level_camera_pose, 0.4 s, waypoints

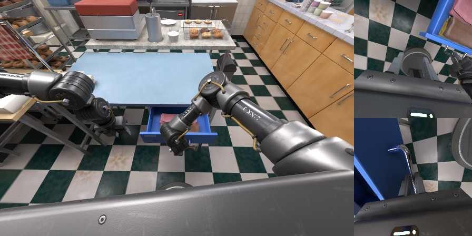R 8 682 291, 1 92 39, 0 39 -92, 12. L -263 505 271, 8 99 10, 99 -8 10, 50. Base. Head -6 54. Camera 1423, 0 81 58, 100 0 0
R502670323501592539500539408012 L434626318508599510599492510050 B500500500 E500500

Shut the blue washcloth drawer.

R502670365500568574499574432000 L434627318508599509599491510050
